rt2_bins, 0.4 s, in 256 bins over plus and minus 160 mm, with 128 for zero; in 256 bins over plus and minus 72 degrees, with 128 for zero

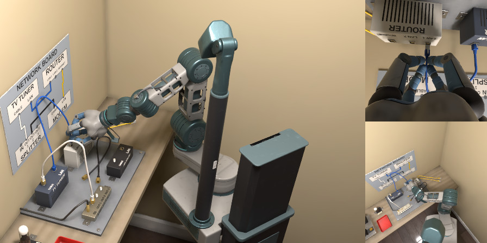R 436 413 161, 59 54 -60, -22 82 53, 11, tips 0 -16 158, 16 0 157, 0 14 157, -11 0 156. Base. Camera -910 912 1312, 64 -47 -61, -55 -83 7

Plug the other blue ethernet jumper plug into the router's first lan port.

0 129 129 128 127 129 140 255 128 128 128 128 128 128 128 128 128 128 128 128 128 128 128
